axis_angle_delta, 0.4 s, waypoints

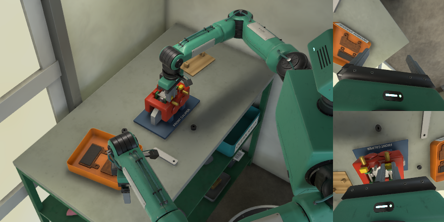R 496 -394 157, 1 -1 -100, 60 80 0, 19. L 652 47 203, 0 0 -100, 0 100 0, 110. Base. Camera 545 810 1415, -2 -67 -74, -100 3 0

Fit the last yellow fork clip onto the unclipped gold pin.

right position: 0.0 0.0 -1.7; rotation: 0.85 0.53 0.04 0.3; gripper: 0.0
left position: 0.1 0.0 -0.1; rotation: 0.05 1.00 -0.04 0.1
base: 0.0 0.0 0.0
